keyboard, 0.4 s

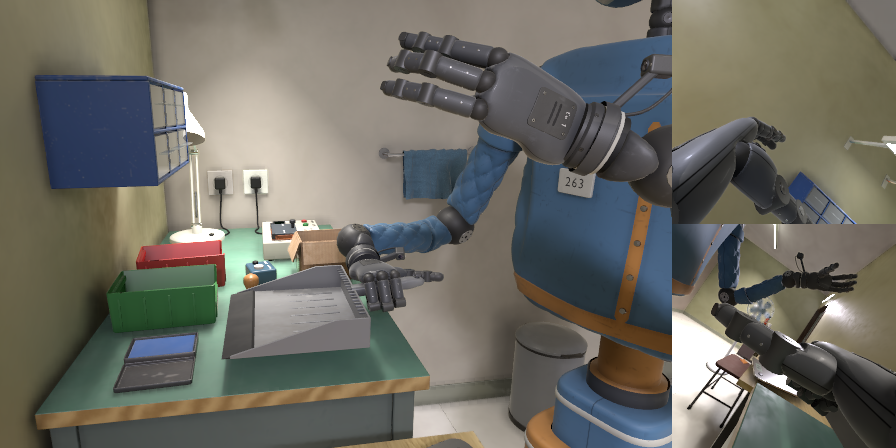R 98 348 725, 18 80 -57, 10 -59 -80, 0, tips 122 29 45, 25 43 67, 6 40 64, -13 35 60. L 108 -31 494, -62 -11 78, 70 38 61, 96, tips 17 13 122, 29 -106 124, 6 -107 125, -18 -107 121. Camera 394, 0 23 97, 100 0 0

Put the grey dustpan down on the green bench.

R> f45 s1
